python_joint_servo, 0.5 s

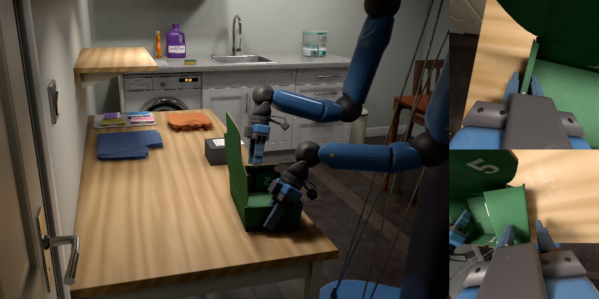R joints 0 6 101 18 -96 4, 509 -151 102, 18 30 -94, 2 -95 -30, 48. L joints -20 2 88 -22 -63 26, 546 126 28, 54 16 -83, 5 -99 -16, 24. Torso joints 746. Base. Camera 880 1118 626, -19 -92 -34, -98 20 1
right.servo_j([0.004, 0.112, 1.755, 0.306, -1.679, 0.065])
right.gripper.move(0.048)
left.servo_j([-0.347, 0.040, 1.529, -0.384, -1.101, 0.448])
left.gripper.move(0.024)
torso.move(0.746)
base.move(0.000, 0.000, 0.000)

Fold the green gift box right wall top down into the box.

right.servo_j([0.006, 0.119, 1.700, 0.373, -1.627, 0.055])
left.servo_j([-0.353, 0.041, 1.496, -0.418, -1.065, 0.488])
left.gripper.move(0.023)
